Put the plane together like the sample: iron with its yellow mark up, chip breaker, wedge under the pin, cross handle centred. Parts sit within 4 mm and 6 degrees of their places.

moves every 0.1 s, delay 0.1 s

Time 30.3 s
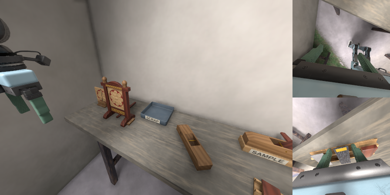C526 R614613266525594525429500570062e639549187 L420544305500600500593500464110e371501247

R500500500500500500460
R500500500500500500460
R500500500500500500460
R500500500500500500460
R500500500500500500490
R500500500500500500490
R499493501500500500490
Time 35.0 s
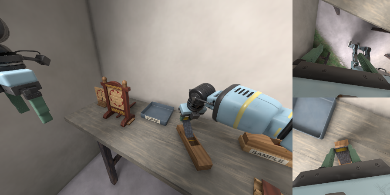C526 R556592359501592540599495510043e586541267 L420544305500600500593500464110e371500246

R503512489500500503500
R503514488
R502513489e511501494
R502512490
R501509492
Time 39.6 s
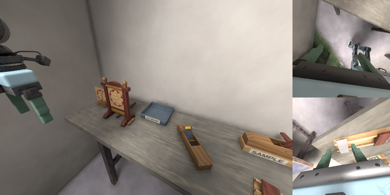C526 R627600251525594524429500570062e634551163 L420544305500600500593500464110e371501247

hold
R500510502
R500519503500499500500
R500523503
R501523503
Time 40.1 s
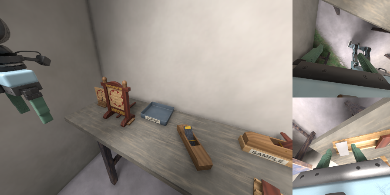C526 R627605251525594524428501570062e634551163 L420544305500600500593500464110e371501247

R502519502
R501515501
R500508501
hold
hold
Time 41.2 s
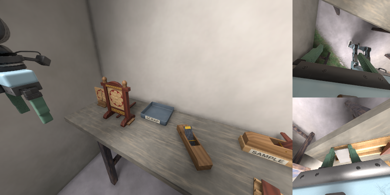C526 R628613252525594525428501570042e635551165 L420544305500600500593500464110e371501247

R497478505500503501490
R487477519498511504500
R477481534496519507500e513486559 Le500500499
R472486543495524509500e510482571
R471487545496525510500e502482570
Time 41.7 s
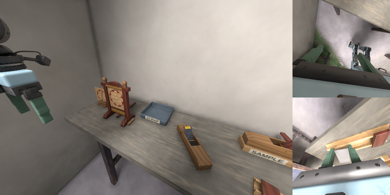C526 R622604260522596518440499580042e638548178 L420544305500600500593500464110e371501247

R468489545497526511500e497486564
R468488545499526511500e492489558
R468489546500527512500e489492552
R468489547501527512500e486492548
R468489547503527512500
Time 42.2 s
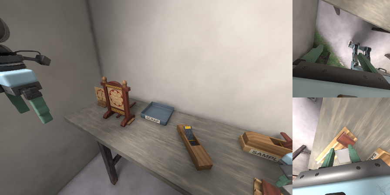C526 R605598284508600504486497599042e635541212 L420544305500600500593500464110e371500246

R468489547504527511500
R469489547505528511500
R468489548506528511500
R468489548507528510500
R468490548508529509500
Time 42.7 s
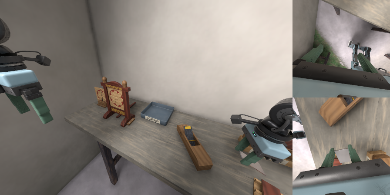C526 R586592312489599513543493590042e623540237 L420544305500600500593500464110e371500246

R469490548509529508500e480496527
R469490548511529507500e477493527
R469490548512529505500
R469491548512529504500
R469490548512528503500
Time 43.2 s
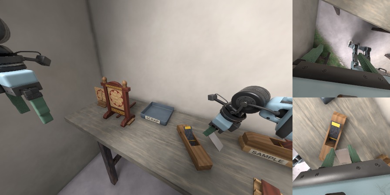C526 R570587336489593534581489557042e613538249 L420545305500600500593500464110e371500247

R471491545511527502500
R476492537510523501500
R483494527508517500500
R492496515505509500500
hold
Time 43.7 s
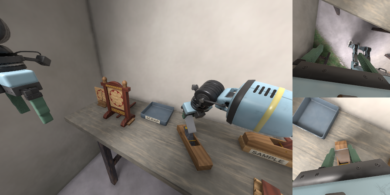C526 R555583357505585553598486512042e592536263 L420545305500600500593500464110e371500246

hold
hold
R500508501499500499500
R501515503498500499500
R501516500
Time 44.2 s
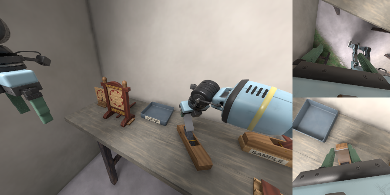C526 R555585358507585553598485511042e591537264 L420545305500600500593500464110e371501247

R501512496
R500508494
R500505495
R498503496
R499503496
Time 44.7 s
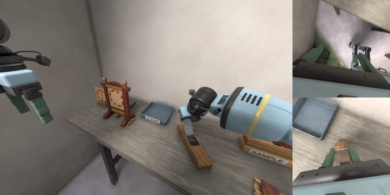C526 R555590357507585552598485511042e593539263 L420545305500600500593500464110e371501247

R501503496499500503500
R504504496499500507500
R505505495499500508500e513502492
R506506493500500507500e514502492
R505508492500500505500e513507493
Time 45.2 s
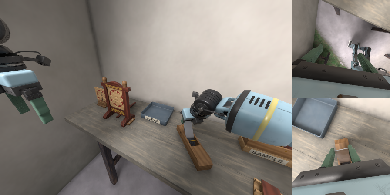C526 R556592355500586551599493511042e597540261 L420545305500600500593500464110e371501246

R503511491499500503500e511507493
R502512490
R502512489500500501500
R502511491
R501509493
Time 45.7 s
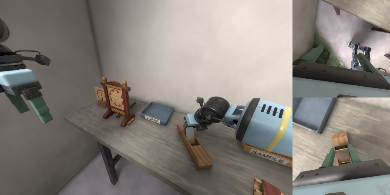C526 R558598349495586551599499511042e603543257 L420544305500600500593500464110e371500246

R501505496
hold
hold
R501500500500500500520
hold
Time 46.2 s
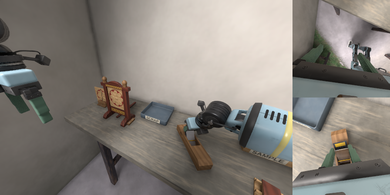C526 R558600347495586551599499511042e605544256 L420544305500600500593500464110e371500246

hold
hold
R499494498
R500483495
R500477490498497499500
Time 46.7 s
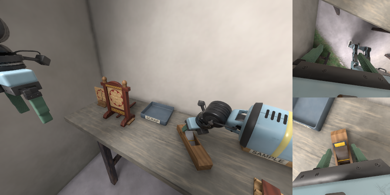C526 R558599347495586551599499511062e605543256 L420544305500600500593500464110e371500246

R500477484496491499500
R499488478493484498500
R500504473490477497500
R501515471488472495500
R503517470487470494500
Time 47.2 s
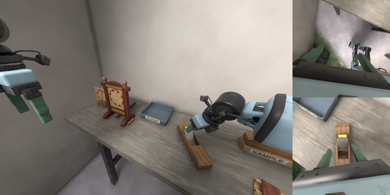C526 R558592338487591540594498533062e609540252 L420544305500600500593500464110e371500246

R505516470488470492500
R507513470489470491500
R510511470490470490500e501497499
R512510471491470489500
R515508471493470488500
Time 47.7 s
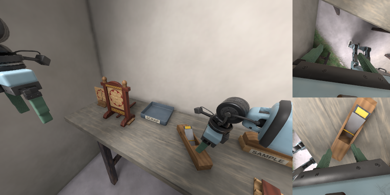C526 R562600321487598512562499579062e612541251 L420544305500600500593500464110e371500246

R517507471494470488500
R521505471495470487500
R522503471497471486500
R525501471499471486500
R527499471500471486500e515489479
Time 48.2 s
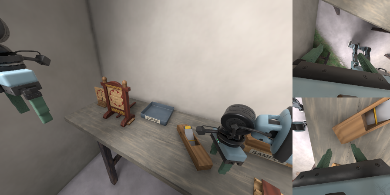C526 R572603305508600500510499600062e616539246 L420544305500600500593500464110e371500246

R530497471501471486500e518488473
R532495471503470486500
R535494471505470487500
R537493472506471488500
R534492475506474489500
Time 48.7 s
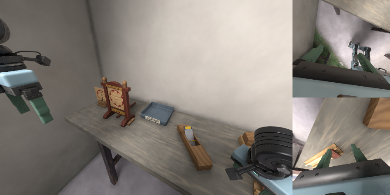C526 R589601290529594516455499589062e628535229 L420545305500600500593500464110e371501246

R527493480505480491500
R517496488503487495500
R507498496
R502500499500499499500
R500500500
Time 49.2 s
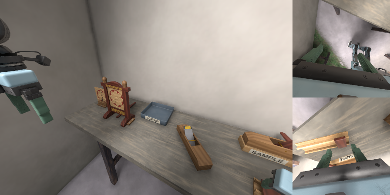C526 R601598282532588534429500570062e636538208 L420544305500600500593500464110e371501247

R500500500
R501505501
R503514502e500503502
R503520503e499504505
R503521504
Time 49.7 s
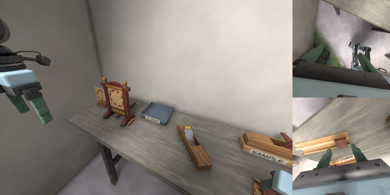C526 R602601282533588533429500570062e636538208 L420544305500600500593500464110e371500247

R503520503
R503516502
R501510502
R500504501
R500501500
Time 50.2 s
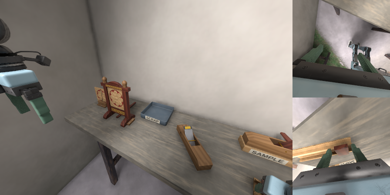C526 R603610283533588533429500570062e635542210 L420545305500600500593500464110e371500247

hold
hold
R500500500500500500460
R500500500500500500460
R500500500500500500460
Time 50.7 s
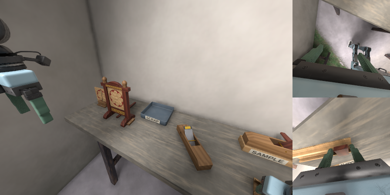C526 R603611283533588533429500570047e636542210 L420545305500600500593500464110e371500247

R500500500500500500460
R500500500500500500490
R500500500500500500490
R499494500500501500490
R498483501499502501500
R492478506498508503500
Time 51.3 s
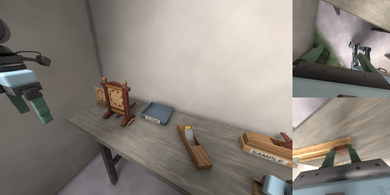C526 R603609283533588533430500571042e635542210 L420545305500600500593500464110e371501246

R481482514496518507500
R473488521495526510500e481486547
R470491525496529511500
R471492525497530512500
R472493525498530513500
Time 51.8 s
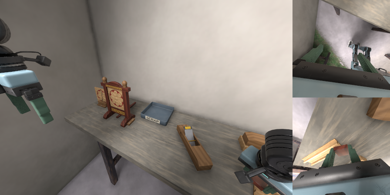C526 R589601294527596511469497595042e626536231 L420545305500600500593500464110e371501246

R473492528500530513500
R474492530502530513500
R475492531503530512500e483501522
R476492531505530512500e483498520
R478491533506530511500
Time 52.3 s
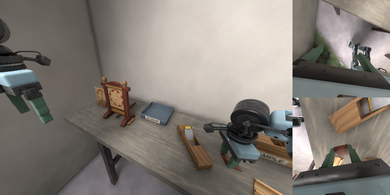C526 R575596310508600504527494596042e616535245 L420544305500600500593500464110e371500246

R479490535508530510500
R480492536508531509500
R481492536509531508500
R482492538511530507500
R483492539512530506500
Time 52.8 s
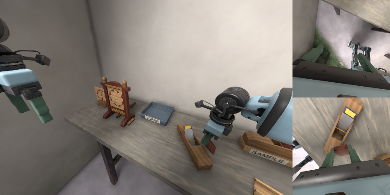C526 R565592327498599516572490569042e608536252 L420544305500600500593500464110e371500246

R485491540512530505500
R486491542512531503500
R488491538511527502500
R490493530509521501500
R494496518506514500500
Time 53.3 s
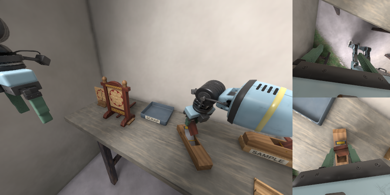C526 R557587348505593536597487520042e595535261 L420544305500600500593500464110e371500246

R498498508
hold
hold
hold
hold
R500508501499500500500
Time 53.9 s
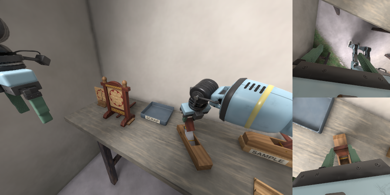C526 R556586351509592539598486511042e591535264 L420544305500600500593500464110e371500246

R501515502
R501517500499501499500
R500512497
R498508496
R498505496
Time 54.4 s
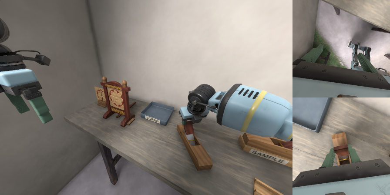C526 R556592351510592537598485510042e590538264 L420544305500600500593500464110e371500246

R498504496
R499504496499500501500
R501505497499500504500
R503505497499500506500
R503505497498500507500
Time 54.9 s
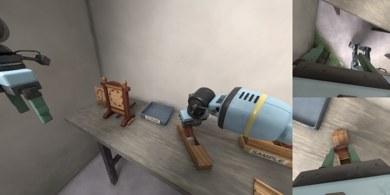C526 R556595349507593536599489510042e593540263 L420544305500600500593500464110e371500246

R503505498497500506500
R503506499497500505500
R504506498497500504500
R503507496497500502500e502502499
R501508494497500501500e501501500
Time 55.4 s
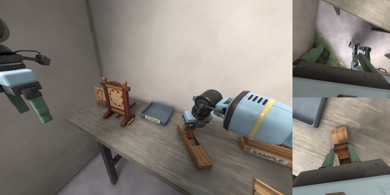C526 R558598348498595532599498511042e595542262 L420544305500600500593500464110e371500246

R501509493497500500500e501501500
R501510492497500499500
R502510492497500499500
R502510493
R502509493498500500500
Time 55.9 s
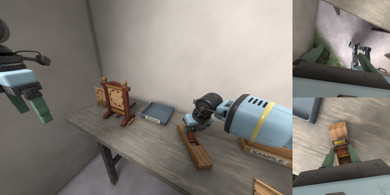C526 R558602345498596528599499511042e596543262 L420544305500600500593500464110e371500246

R501508494
R501507495
hold
hold
R501503499499500500500
R500500501500500500500
R500499501
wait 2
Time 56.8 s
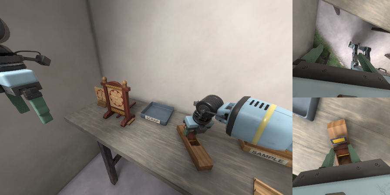C526 R558603344498596528599499511042e597543261 L420544305500600500593500464110e371500246

R500499501500500500540 L500500500500500500460
R500499501500500500540 L500500500500500500460
R500499500500500500540 L500500500500500500460
R500499500500500500540 L500500500500500500463
R500499500500500500540
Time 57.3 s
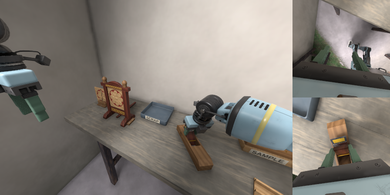C526 R558603344498596528599499511051e597543261 L420544305500600500593500464066e371500246

R500500500500500500530
hold
hold
R500499500 L496506499502500499500
R500497499 L488516498505501498500
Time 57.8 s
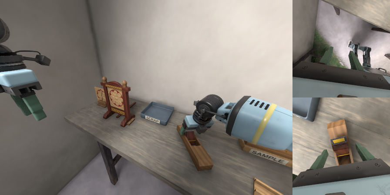C526 R558603344498596528599499511088e597543261 L419545305500600501593500464051e370502246

R499494499 L482527499509501496500
R499492499 L480536502512501495500
R500491499 L483541507513502495500e484528471
R501490498 L489543517514502495500e491518476
R501490498 L496543526514502494500
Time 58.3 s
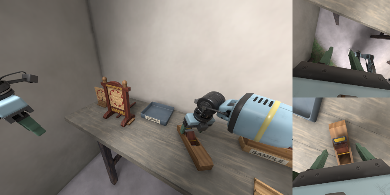C526 R558599343498596528599499511088e598542261 L411562307508598520592500462051e361516236

R500489499 L503542535513502494500
R499489499 L508538540512502495500
R500489498 L512535542511501495500e498510528
R501490496498500500500 L516532544510501495500
R501492493496499500500 L518529545509501496500
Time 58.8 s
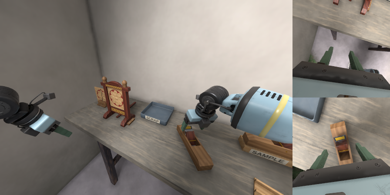C526 R558593342498596528599499511088e598539260 L414583327519589541591500458051e358524241

R500497490494499500500 L520527546509501496500
R500504486492500499500 L521525546508500496500
R501509484491500499500 L522524547507500496500
R501511484490500499500 L522522547507500497500
R502510484490500499500 L523521547507500497500
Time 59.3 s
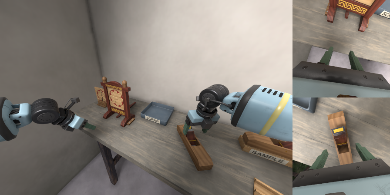C526 R559594336499599515599500512088e598538260 L425596352526581553590500456051e359541263

R502508485491500499500 L524520547507500497500
R503507487492500500500 L524520547506500497500
R502506489493500500500 L524519546506500497500e527539531
R502506491495500499500 L523518544505500497500
R501504493496499499500 L519514536504500498500
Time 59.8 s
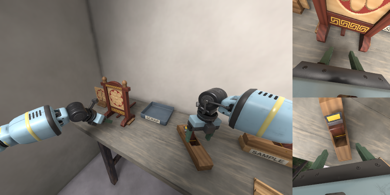C526 R560598328500600500599500512088e597539261 L438606377531573561589500455051e370565282

R501503495497500500500 L512511525503499498500
L505506512
hold
L499500500500500500500
hold
hold
